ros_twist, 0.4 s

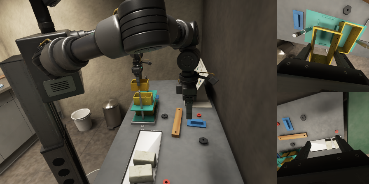R 506 -431 1118, 0 0 -100, -54 -84 0, 82. L 505 143 1038, -1 1 -100, -53 -85 0, 73. Base. Camera 173 -882 1486, 26 86 -44, 93 -35 -13

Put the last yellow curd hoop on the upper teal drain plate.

right_twist: {linear: {x: 0.000, y: 0.000, z: 0.000}, angular: {x: 0.00, y: 0.00, z: 0.00}}
right_gripper: {position: 0.082}
left_twist: {linear: {x: 0.056, y: -0.043, z: -0.004}, angular: {x: -0.01, y: -0.01, z: -0.02}}
left_gripper: {position: 0.068}
cmd_vel: {linear: {x: 0.000, y: 0.000}, angular: {z: 0.000}}
